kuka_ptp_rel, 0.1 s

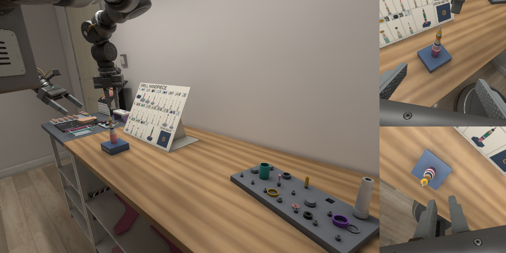R joints 97 1 -112 74 -71 13 148, 572 -44 217, 1 0 -100, 28 -96 0, 20. L joints 92 41 -123 103 -14 11 73, 542 131 209, 13 -72 -68, -98 -18 0, 110. Torso joints 846. Camera -221 -543 390, 93 21 -31, 20 -98 -5

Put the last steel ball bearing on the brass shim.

R: PTP_REL {A1 -0.16, A2 3.17, A3 0.07, A4 4.42, A5 0.06, A6 -1.63, A7 1.73}
L: PTP_REL {A1 0.07, A2 0.09, A3 0.00, A4 0.01, A5 -0.02, A6 0.11, A7 0.00}
